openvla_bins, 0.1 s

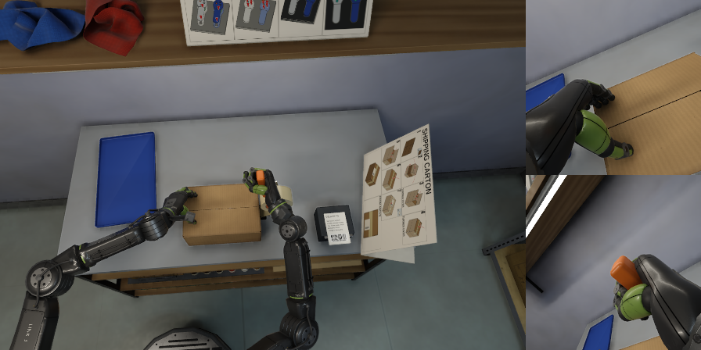R -66 0 1028, -94 -27 19, 31 -92 22, 0, tips 11 57 105, 20 36 72, 4 39 65, -10 33 62, -17 25 73. L -239 115 1172, 32 35 88, 8 92 -39, 81, tips 16 -1 125, 21 -97 126, 4 -97 125, -11 -96 121, -28 -97 106. Base. Camera 1237, 1 -44 -90

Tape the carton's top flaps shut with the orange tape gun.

128 128 128 128 129 127 0 128 128 128 128 128 128 128 128 128 128 128 128 128 128 128 128 128 128 128 128 128 223 128 128 128 128 128 128 128 128 128 128 128 128 128 128 128 128 128 128
